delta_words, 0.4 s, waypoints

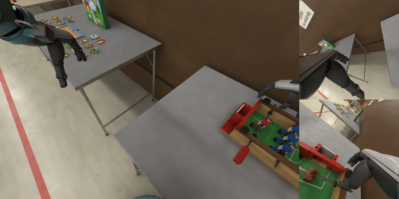R 510 445 352, 0 100 0, -50 0 87, 63, tips 15 10 124, 21 88 126, 4 88 125. L -214 238 306, 0 100 -3, -8 -3 -100, 96, tips 15 12 123, 21 -106 124, 4 -106 125. Base. Camera 557, 0 77 63, 100 0 0

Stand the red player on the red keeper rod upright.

R left 13 down 1 near 27 ccw 33 close 20t500505500i500489500m500488500 L right 0 B500500500
